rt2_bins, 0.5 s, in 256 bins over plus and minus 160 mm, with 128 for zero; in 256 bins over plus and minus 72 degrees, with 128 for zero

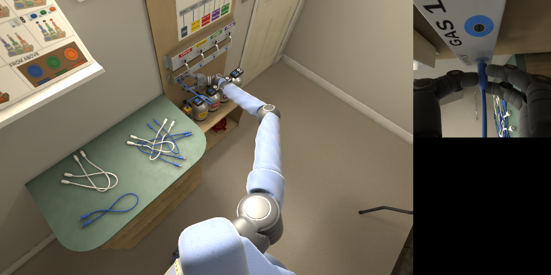R 959 -617 902, 57 82 -1, -11 6 -99, 6, tips 0 -15 158, 15 14 161, -15 12 160. Base. Camera 155 -29 1950, 32 -36 -88, -69 -72 5

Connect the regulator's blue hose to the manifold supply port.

0 136 129 128 128 128 128 255 128 128 128 128 128 128 128 128 128 128 128 128
